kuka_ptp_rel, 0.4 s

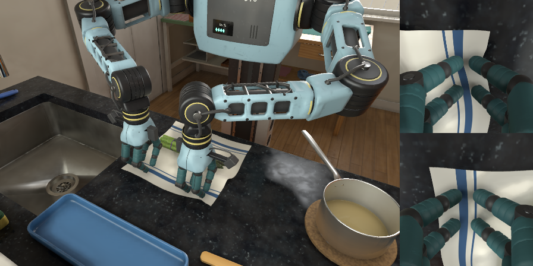R joints 82 27 -98 88 83 -78 -116, 490 -84 16, 0 0 -100, -100 2 0, 10, tips 19 -12 131, 19 15 131, -19 13 131, -19 -14 131. L joints 70 25 -82 85 71 -88 -122, 497 79 16, 0 0 -100, 100 -3 0, 5, tips 19 10 132, 19 -11 131, -19 -11 131, -19 13 131. Torso joints 765. Base. Camera 881 293 485, -71 -39 -58, -48 88 1

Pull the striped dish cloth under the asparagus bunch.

R: PTP_REL {A1 -0.01, A2 0.28, A3 0.00, A4 0.79, A5 -0.13, A6 -0.08, A7 0.51}
R: GRIP(0.0)
R: SET_thumb({thumb_x 0.0, thumb_y 6.2, thumb_z 0.0})
R: SET_index({index_x 0.0, index_y -4.5, index_z 0.0})
R: SET_middle({middle_x 0.0, middle_y -5.7, middle_z 0.0})
R: SET_ring({ring_x 0.0, ring_y 4.5, ring_z 0.0})
L: PTP_REL {A1 -0.30, A2 0.27, A3 -0.11, A4 0.70, A5 -0.19, A6 0.10, A7 0.45}
L: GRIP(0.0)
L: SET_thumb({thumb_x 0.0, thumb_y -7.0, thumb_z 0.0})
L: SET_index({index_x 0.0, index_y 6.1, index_z 0.3})
L: SET_middle({middle_x 0.0, middle_y 6.8, middle_z 0.1})
L: SET_ring({ring_x 0.0, ring_y -5.6, ring_z 0.0})
